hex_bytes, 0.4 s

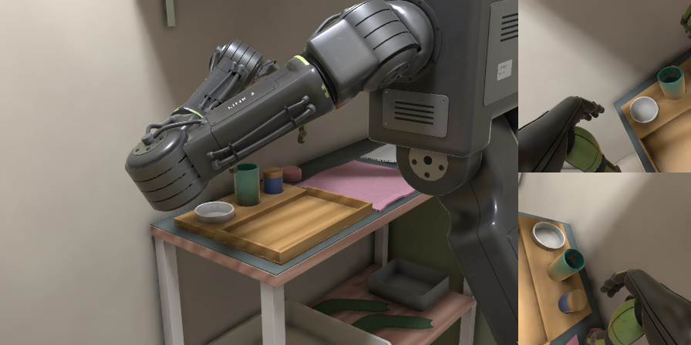R 41 400 1400, 1 98 22, -99 -2 13, 64, tips 15 7 125, 24 86 126, 6 87 125, -10 40 65, -21 40 59. L -106 367 1139, 0 100 0, 74 0 -67, 96, tips 15 12 123, 21 -106 124, 4 -106 125, -13 -107 122, -28 -104 102. Base. Camera 544, -1 33 95, 100 4 0

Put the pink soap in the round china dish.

4526F895E7C884F6504DA8008008008008008008008008008008008008008008008107FE7FE800800800000800800800800800800800800800800800800800800800800800800
